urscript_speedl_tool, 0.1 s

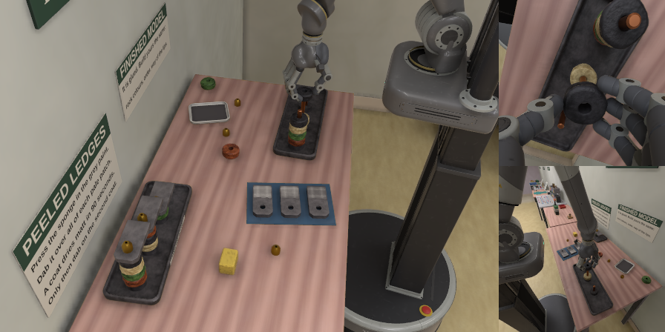R 199 870 1268, 0 100 0, -98 0 -18, 50, tips 0 -34 176, 30 27 177, 0 39 179, -30 27 177. Base. Camera 1027, 1 69 72, 100 -2 0

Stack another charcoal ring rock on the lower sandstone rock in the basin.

speedl(in_tool([-0.002, -0.007, 0.090, 0.00, 0.00, 0.00]), a=5)
rq_move(196)
set_thumb([0.000, 0.000, 0.000])
set_index([0.000, 0.000, 0.000])
set_middle([0.000, 0.000, 0.000])
set_ring([0.000, 0.000, 0.000])
set_base([0.000, 0.000, 0.00])
